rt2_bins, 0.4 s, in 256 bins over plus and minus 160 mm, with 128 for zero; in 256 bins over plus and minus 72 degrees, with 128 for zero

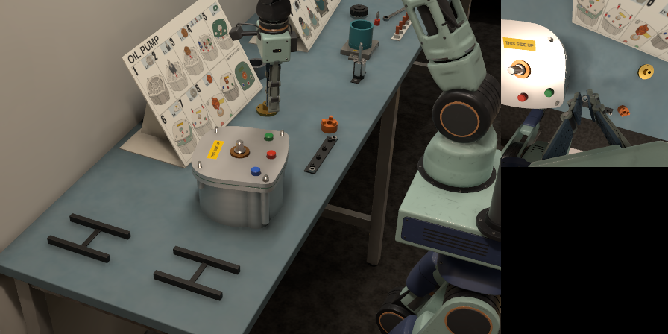R 474 -124 178, 0 0 -100, 54 -84 0, 14. Base. Camera -125 1283 1101, 34 -73 -59, -91 -42 -1

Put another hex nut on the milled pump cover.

0 161 167 150 127 129 205 242 128 128 128
